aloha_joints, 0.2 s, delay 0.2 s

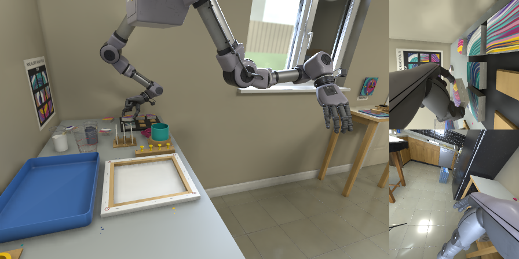R joints 29 2 67 -36 -97 119, 557 -412 252, 28 -10 -95, -47 -88 -5, 96, tips 15 -12 123, 26 105 124, 5 106 125, -16 106 122, -40 102 103. L joints -41 22 96 34 -113 134, -78 360 73, -42 -60 -68, 85 -52 -6, 33, tips 15 -14 124, 23 -79 125, 5 -45 62, -12 -42 56, -28 -40 51. Torso joints 782. Base. Camera -204 -852 474, 39 84 -37, 92 -39 6
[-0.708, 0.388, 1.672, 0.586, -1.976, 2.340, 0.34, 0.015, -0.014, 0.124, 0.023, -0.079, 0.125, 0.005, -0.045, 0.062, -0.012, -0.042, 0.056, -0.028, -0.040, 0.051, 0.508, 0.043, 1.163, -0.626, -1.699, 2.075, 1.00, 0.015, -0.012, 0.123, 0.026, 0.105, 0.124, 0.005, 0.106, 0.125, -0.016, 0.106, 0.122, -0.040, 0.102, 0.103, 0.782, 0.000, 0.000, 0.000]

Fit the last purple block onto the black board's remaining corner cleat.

[-0.559, 0.494, 1.599, 0.994, -1.975, 2.619, 0.18, 0.017, -0.029, 0.122, 0.022, -0.064, 0.123, 0.005, -0.045, 0.062, -0.012, -0.042, 0.056, -0.027, -0.040, 0.051, 0.508, 0.044, 1.163, -0.625, -1.699, 2.075, 1.00, 0.015, -0.012, 0.123, 0.026, 0.105, 0.124, 0.005, 0.106, 0.125, -0.016, 0.106, 0.122, -0.040, 0.102, 0.103, 0.782, 0.000, 0.000, 0.000]
